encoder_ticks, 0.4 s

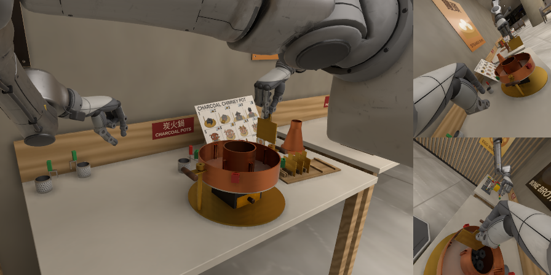R joints 100 64 -123 122 -37 14 114, 447 -79 345, 0 8 -100, 4 100 8, 0, tips 17 43 133, 18 55 135, 7 48 68, -11 47 60. L joints 57 92 -96 102 9 37 56, 547 361 319, 18 -38 -91, -38 82 -42, 8, tips 16 -33 134, 17 -67 136, 7 -47 80, -11 -43 71. Torso joints 862. Base. Camera -161 586 577, 76 -55 -34, -57 -82 3
3183,2781,652,3434,1623,2205,3339,0,17,43,133,18,55,135,7,48,68,-11,47,60,2696,3092,960,3213,2148,2472,2682,8,16,-33,134,17,-67,136,7,-47,80,-11,-43,71,862,0,0,2048

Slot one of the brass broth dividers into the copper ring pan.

3090,2712,648,3403,1603,2126,3304,0,22,79,114,26,18,112,7,48,68,-11,47,60,2695,3093,961,3214,2149,2472,2680,8,16,-33,134,16,-67,136,7,-47,80,-11,-44,71,862,0,0,2048
